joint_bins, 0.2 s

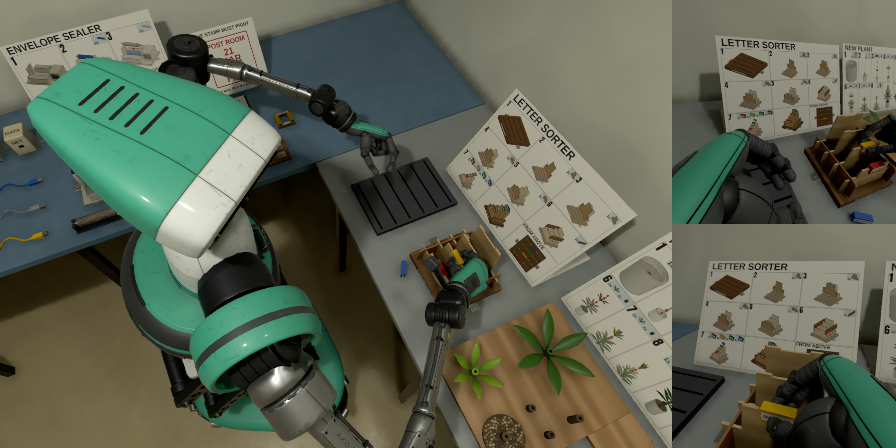R joints 35 65 -50 115 31 -25 80, 530 -156 112, 23 61 -76, 97 -11 21, 6, tips 19 37 123, 23 60 126, 6 58 125, -10 43 56, -22 41 51. L joints 79 74 -84 121 89 -27 47, 472 115 193, -11 -70 -70, -99 16 0, 19, tips 15 -30 124, 24 -64 125, 6 -64 126, -10 -41 66, -21 -39 59. Torso joints 244. Base. Camera 86 -406 1058, 21 44 -87, 89 -46 -2

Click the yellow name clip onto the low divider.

126 128 128 127 126 129 129 0 128 119 132 129 133 131 128 133 131 128 128 128 128 128 128 123 116 125 136 82 130 165 65 128 129 128 128 127 128 128 127 128 128 128 128 128 128 128 128 128 128 128
